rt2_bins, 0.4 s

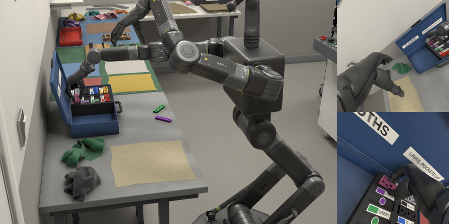R 736 -370 933, -1 0 -100, 100 -1 -1, 17, tips 15 29 124, 24 61 126, 6 61 125, -10 42 56, -22 42 51. L 499 -74 1282, 0 0 -100, -100 0 0, 96, tips 15 12 123, 21 -106 124, 4 -106 125, -13 -107 122, -28 -104 102. Base. Camera 680 1652 1808, -17 -88 -44, -98 20 -1

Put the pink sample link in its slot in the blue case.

0 129 128 124 128 128 128 249 128 128 128 128 128 128 128 128 128 128 128 128 128 128 128 128 128 128 128 128 128 0 128 128 128 128 128 128 128 128 128 128 128 128 128 128 128 128 128 128
